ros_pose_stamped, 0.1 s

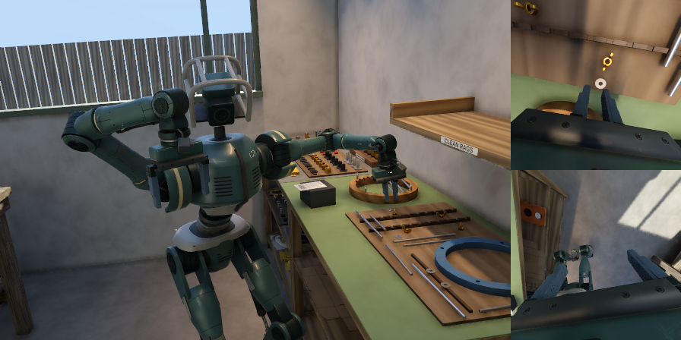R 383 -323 315, 0 0 -100, 0 -100 0, 110. L 321 541 58, 8 9 -99, -54 -83 -12, 22. Base. Camera 1203 -693 623, -78 55 -28, 59 80 -7
right_pose: {position: {x: 0.3833, y: -0.3227, z: 0.3149}, orientation: {x: 1.000, y: 0.000, z: 0.000, w: 0.000}}
right_gripper: {position: 0.1100}
left_pose: {position: {x: 0.3207, y: 0.5411, z: 0.0575}, orientation: {x: -0.956, y: 0.285, z: -0.024, w: 0.056}}
left_gripper: {position: 0.0217}
base: {forward: 0.0000, left: 0.0000, turn_left: 0.000}

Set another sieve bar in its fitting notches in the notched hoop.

right_pose: {position: {x: 0.3832, y: -0.3227, z: 0.3149}, orientation: {x: 1.000, y: 0.000, z: 0.000, w: 0.000}}
left_pose: {position: {x: 0.3409, y: 0.4858, z: 0.0556}, orientation: {x: -0.961, y: 0.273, z: -0.019, w: 0.035}}
base: {forward: 0.0002, left: -0.0001, turn_left: 0.000}
